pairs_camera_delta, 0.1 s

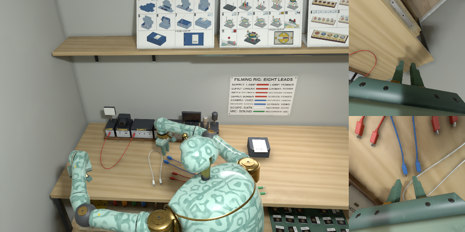R -53 217 1818, 10 82 57, -49 53 -69, 30. L -495 317 1564, -23 55 80, -86 27 -43, 18. Base. Camera 1262, -4 -82 -57

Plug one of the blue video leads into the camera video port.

R: position x=+2 y=+9 z=+6 | L: position x=+0 y=+0 z=+0 | base forward=+0 left=+0 turn_left=+0.0
